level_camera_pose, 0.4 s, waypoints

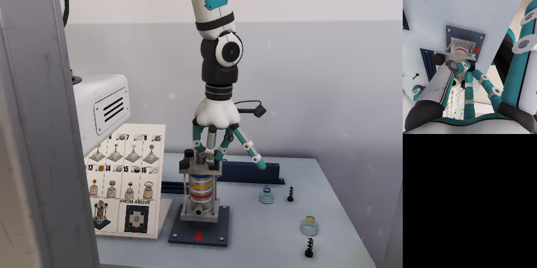R 29 296 667, -5 100 6, -76 0 -65, 12, tips 0 -12 148, 113 -36 129, 5 16 149, -10 10 148, -113 -37 129. Base. Camera 520, 0 34 94, 100 1 0
R507574417495600506424500435012t500500500i500500500m500500500r500500500l500500500 B500500500

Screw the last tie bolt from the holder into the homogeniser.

R507574417495600506485505401007t500501499i500499500m503493497r503499498
